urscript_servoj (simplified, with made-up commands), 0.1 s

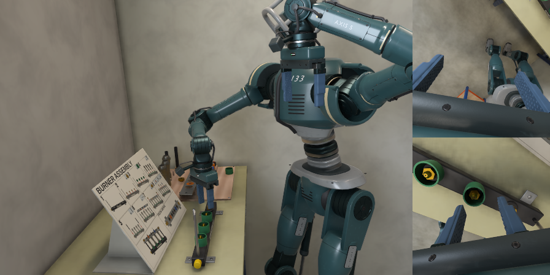R joints 62 30 -83 102 -116 88 61, 410 -91 86, 0 -1 -100, 18 -98 1, 50. L joints 146 71 -103 119 127 -115 54, 290 308 475, 0 0 -100, 0 -100 0, 110. Torso joints 478. Base. Camera 842 1045 615, -36 -90 -24, -92 39 -8
right: servoj([1.0743, 0.5259, -1.4506, 1.7852, -2.0205, 1.5347, 1.0639])
right: rq_move(139)
left: servoj([2.5558, 1.2322, -1.8035, 2.0718, 2.2160, -2.0105, 0.9502])
left: rq_move(0)
set_torso([0.478])
set_base([0.000, 0.000, 0.0000])

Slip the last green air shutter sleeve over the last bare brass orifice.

right: servoj([1.1272, 0.6456, -1.4190, 1.9356, -1.9447, 1.5924, 1.0825])
right: rq_move(129)
left: servoj([2.5547, 1.2340, -1.8041, 2.0752, 2.2146, -2.0087, 0.9509])
set_torso([0.480])
